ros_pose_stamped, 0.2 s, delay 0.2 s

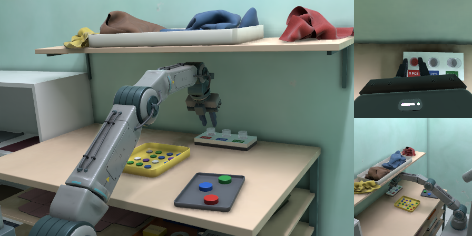R 829 44 73, 49 4 -87, 8 -100 0, 28. Base. Camera -459 -610 451, 83 51 -24, 51 -86 -6
pose: {position: {x: 0.8291, y: 0.0442, z: 0.0730}, orientation: {x: -0.966, y: -0.040, z: -0.255, w: 0.012}}
gripper: {position: 0.0276}
base: {forward: 0.0000, left: 0.0000, turn_left: 0.000}

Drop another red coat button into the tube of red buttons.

pose: {position: {x: 0.7486, y: 0.0769, z: 0.0942}, orientation: {x: -0.963, y: -0.077, z: -0.255, w: 0.021}}
base: {forward: -0.0002, left: 0.0000, turn_left: 0.000}
